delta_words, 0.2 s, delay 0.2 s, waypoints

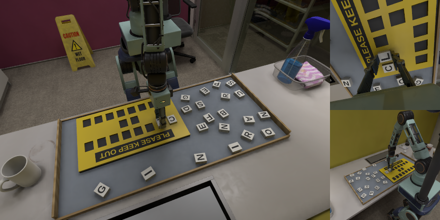R -41 594 479, 0 100 0, -34 0 94, 41. Base. Camera 1400, -3 74 67, 100 4 0

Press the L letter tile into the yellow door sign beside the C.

R down 22 tipaway 0 close 11 B500500500
